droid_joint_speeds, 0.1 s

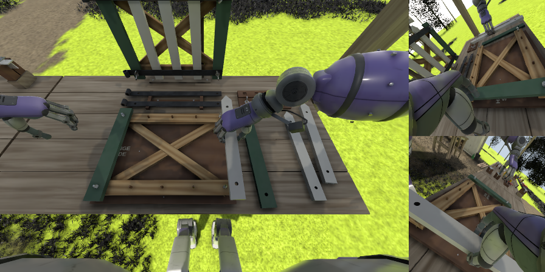R joints 110 57 -107 124 98 -43 -34, 355 -87 938, -1 0 -100, -3 100 0, 34, tips 15 21 124, 21 71 125, 4 71 125, -13 71 122. L joints 87 100 -77 101 128 -61 -72, 352 430 990, 0 0 -100, -50 87 0, 55, tips 15 -12 125, 21 -81 126, 4 -82 126, -12 -82 122. Torso joints 463. Base. Head 0 60. Camera 138 0 1332, 50 0 -87, 0 -100 0

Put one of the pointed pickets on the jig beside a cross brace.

[-0.01, -0.88, 0.03, -0.18, -0.56, 0.15, 1.03, 0.80, 0.000, 0.000, 0.000, 0.000, 0.000, 0.000, 0.000, 0.000, 0.000, 0.000, 0.000, 0.000, 0.00, 0.00, 0.00, 0.01, 0.00, 0.00, 0.01, 0.43, 0.000, 0.000, 0.000, 0.000, 0.000, 0.000, 0.000, 0.000, 0.000, 0.000, 0.000, 0.000, 0.000, 0.000, 0.000, 0.00, 0.00, 0.00]
